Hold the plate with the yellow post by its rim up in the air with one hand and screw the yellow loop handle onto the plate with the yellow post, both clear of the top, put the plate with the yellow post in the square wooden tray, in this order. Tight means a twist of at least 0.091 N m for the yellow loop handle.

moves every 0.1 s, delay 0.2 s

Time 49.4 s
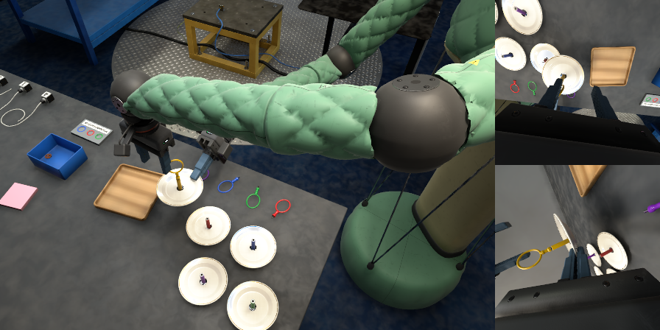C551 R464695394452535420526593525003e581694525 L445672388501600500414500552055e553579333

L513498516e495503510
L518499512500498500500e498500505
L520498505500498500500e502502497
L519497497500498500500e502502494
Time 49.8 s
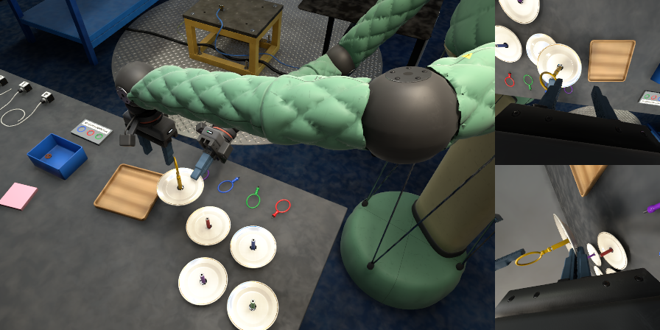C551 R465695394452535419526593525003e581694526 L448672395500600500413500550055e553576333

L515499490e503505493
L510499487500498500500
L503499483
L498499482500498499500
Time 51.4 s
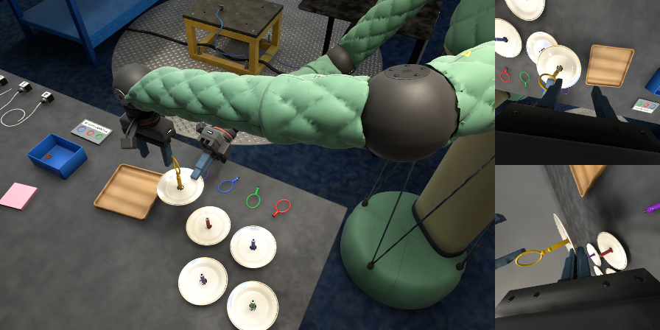C551 R465695394452535419526593525003e581694526 L447672394500600499409500540055e552577333

L517499493
L512499488500498500500
L507499484
L501499481500498500500
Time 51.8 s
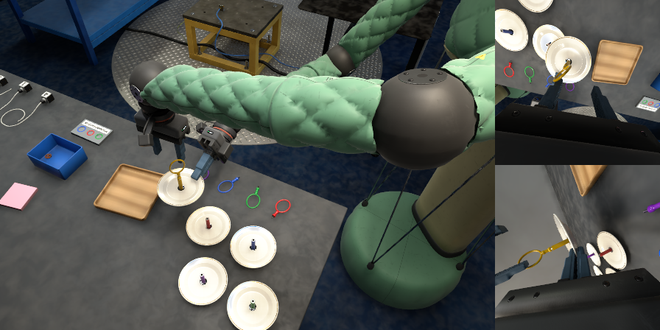C551 R465695394453535419525593526003e581694526 L453672394500600500408500538055e555575327

L494498482500498499500
L488498483
L484499490500498500500
L483498497
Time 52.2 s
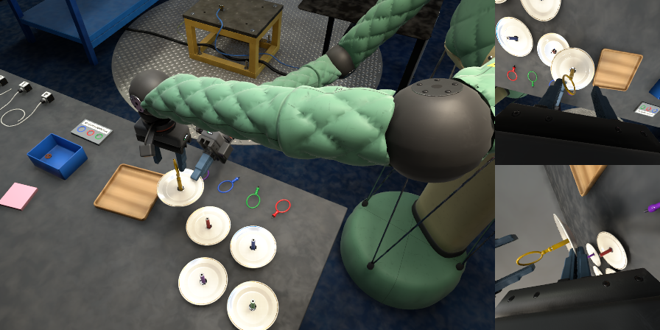C551 R465695394453536420526593526003e581694525 L452672386500600500406500535056e557576325

L485497505500498501500
L488497510
L494498514499499500500
L501499518499498500500
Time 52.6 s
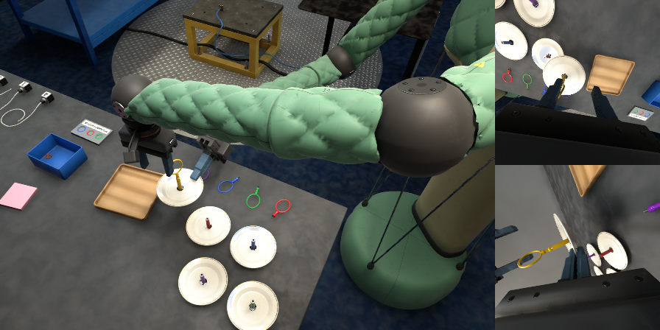C551 R464695394452536420527593525003e581694525 L445673386500600500405500533056e554578331

L508499518
L513498517500498501500e496504509
Re493495496 L518498512e499501503
L519498504501498500500e500501498
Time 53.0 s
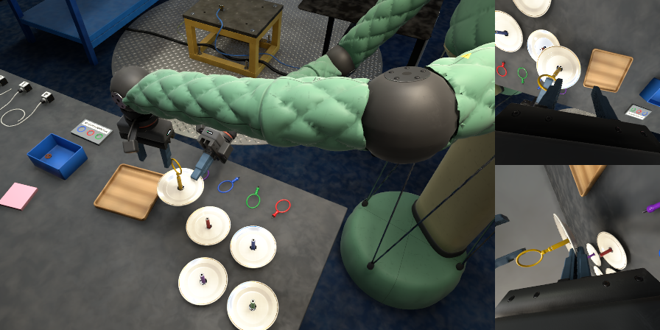C551 R465695394452535419526593525003e581695525 L446673392500600499405500531055e552577333

L518498496501498500500e501502495
L515500490500498499500e502507494
L509498485500498500500
L504500482500498500500
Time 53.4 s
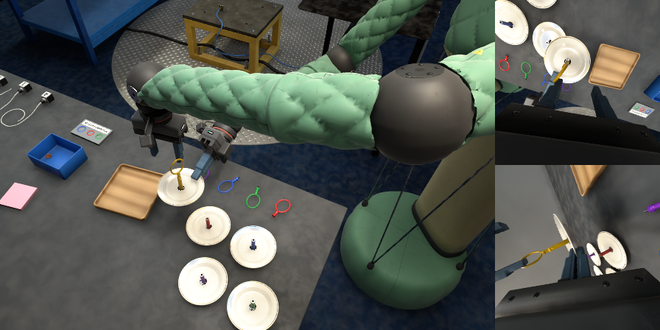C551 R465695394453535419525593526003e581694526 L453673394500600500404500528055e555574328

L497499481
L491498482500498500500
R501498501 L486498486
L484498494500499500500
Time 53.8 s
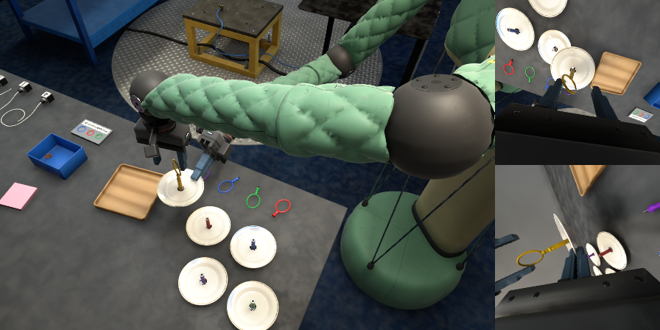C551 R465695394453536420526593526003e581694525 L453673386500600500403500526056e557575325

L484498502500498500500
L486498508
L492498512499499501500
L498498516499498501500
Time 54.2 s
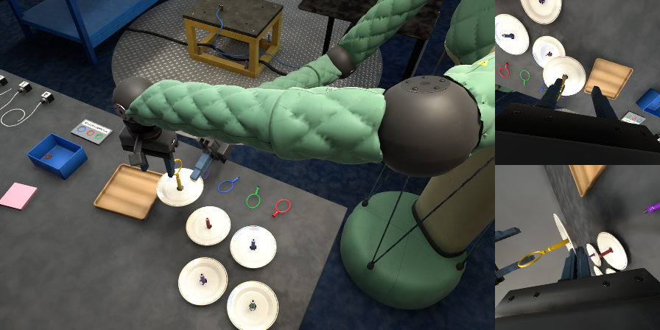C551 R464695394452536420527593526003e581694525 L445673384500600500403500523056e554577330

L505498519500498500500
R502498499 L510498518500498500500
L515498514
L519498508500498500500
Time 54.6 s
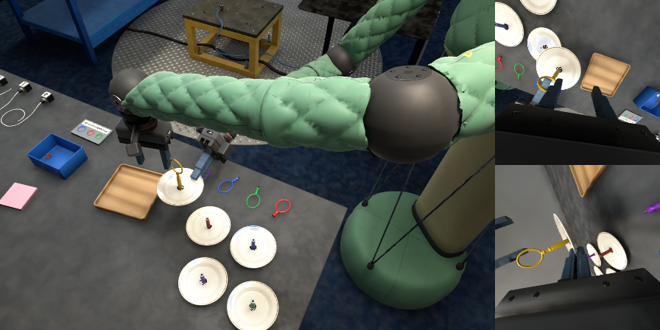C551 R464695394452535419526593525003e582694525 L445673391500600500402500520055e552577334

L518498500
L516499493501498500500
L512499487
L507499483500498500500
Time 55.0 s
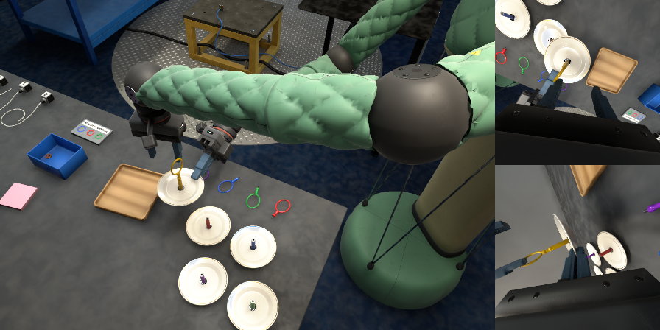C551 R465695394453535419525593526003e581694526 L451673393500600500402500518055e555575329

L500498481
L495498480500498500500
L491498484
L490499491500499500500
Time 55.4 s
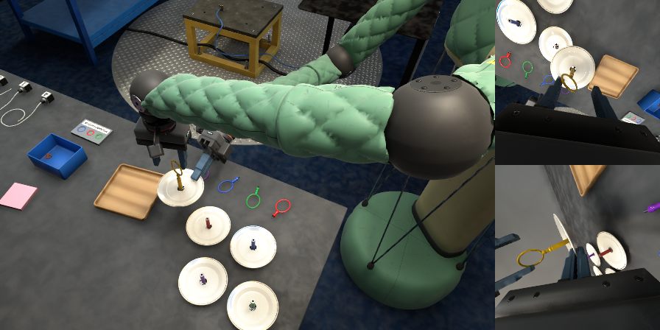C551 R465695394453536420526593526003e581694525 L453673386499600500401499515056e557575324

L493498497
L498498499
R502497501
hold
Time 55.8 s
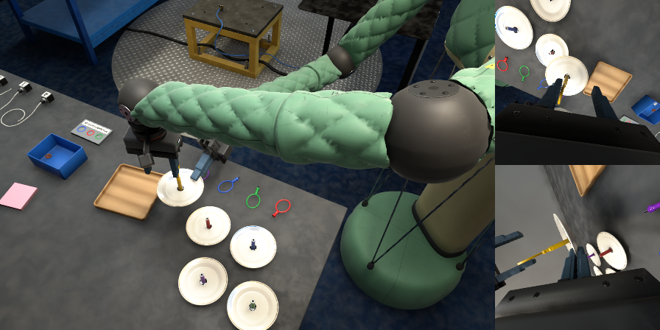C551 R464695394453536420527593526003e581694525 L449673383500600500401500514056e557576325

hold
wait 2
L501499501
hold
L501498501
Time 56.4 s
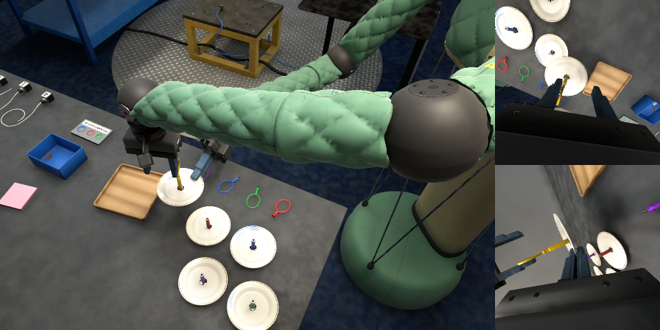C551 R465695394453536420526593526003e581694525 L449673383500600500401500514056e556576325

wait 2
L508498505500503500478
L516497509500506500500
L519496511500507500500
L518496510500507500500
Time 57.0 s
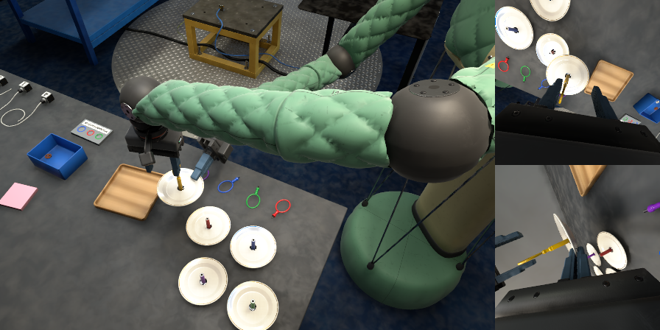C551 R465695394453536419526593526003e581694525 L452673385500600500402500518041e557575324

L512498506
hold
hold
L501499501500500500466
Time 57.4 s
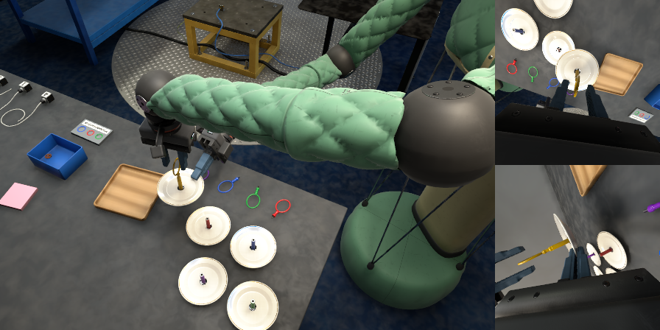C551 R465695394453536419526593526003e581694525 L457672387500600500403500525034e558574322

Le494505511
hold
hold
hold
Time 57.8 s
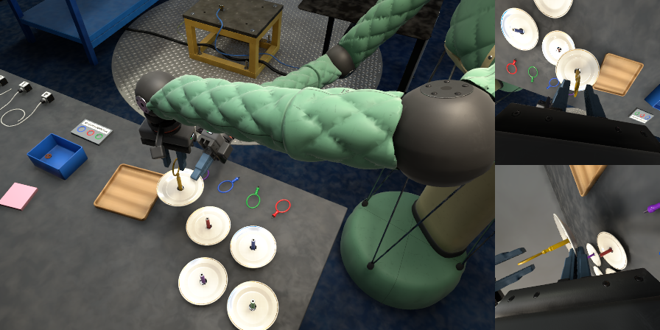C551 R465695394453536419526593526003e581694525 L457672387500600500403500525006e558574322

hold
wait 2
L501497500500521500500
L501497500500541500500
L501498500500547500500
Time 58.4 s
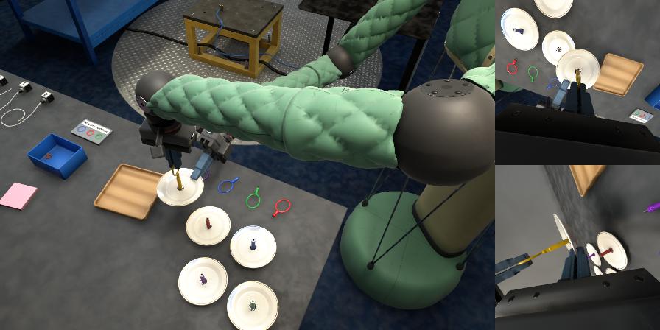C551 R464695394452536420526593526003e581694525 L457672387500600500404500529003e558574322

L501498500500548500500e495510508
L501498500500548500500
L501497501500547500500
L501498501500541499500
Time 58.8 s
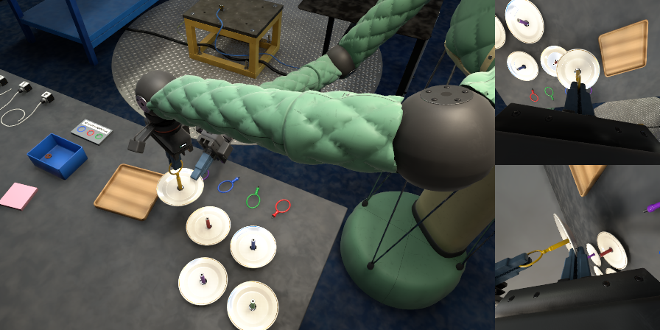C551 R464695394453536420527593526003e581694525 L457672387500600500447500585003e559575322

L501498500500533499500
L501498500500525500500
L501497500500519500500
L501497500500516500500
